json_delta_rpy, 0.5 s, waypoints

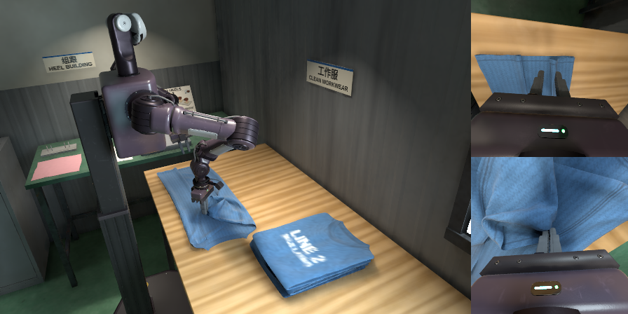R 242 -106 35, 0 0 -100, -71 -71 0, 3. L 291 368 112, 17 0 -98, 98 1 17, 22. Base. Camera -27 -1240 842, 31 84 -44, 92 -38 -6

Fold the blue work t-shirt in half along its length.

{"right": {"position": {"x": -5.6, "y": -5.0, "z": 1.7}, "rotation": {"roll": -0.4, "pitch": 0.1, "yaw": -0.6}, "grip": 0.20}, "left": {"position": {"x": -0.7, "y": 0.1, "z": 0.4}}, "base": {"forward": -0.2, "left": 0.0, "turn_left": 0.0}}
